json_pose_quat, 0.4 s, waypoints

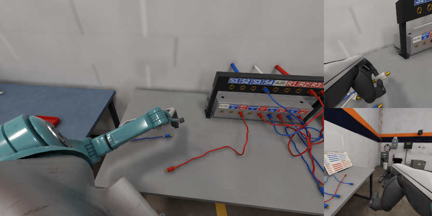R 395 -476 1065, 68 22 -70, 52 -81 25, 17, tips 17 24 106, 17 69 108, 6 43 74. L 517 318 910, 35 -28 -89, -75 -65 -9, 4, tips 18 -33 106, 18 -60 108, 6 -45 62. Base. Head 42 42. Camera 105 56 1449, 55 50 -67, 67 -74 0
{"right": {"position": [0.395, -0.476, 1.065], "rotation": [0.010, 0.871, 0.304, 0.385], "gripper": 0.017, "thumb": [0.017, 0.024, 0.106], "index": [0.017, 0.069, 0.108], "middle": [0.006, 0.043, 0.074]}, "left": {"position": [0.517, 0.318, 0.910], "rotation": [0.054, 0.881, -0.413, 0.225], "gripper": 0.004, "thumb": [0.018, -0.033, 0.106], "index": [0.018, -0.060, 0.108], "middle": [0.006, -0.045, 0.062]}, "base": [0.000, 0.000, 0.000], "head": [0.735, 0.734]}

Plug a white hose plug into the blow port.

{"right": {"thumb": [0.016, 0.025, 0.107], "index": [0.017, 0.070, 0.108]}, "left": {"position": [0.498, 0.347, 0.998], "rotation": [0.063, 0.876, -0.397, 0.265], "gripper": 0.000, "thumb": [0.020, -0.055, 0.092], "index": [0.023, -0.039, 0.092], "middle": [0.006, -0.045, 0.063]}}
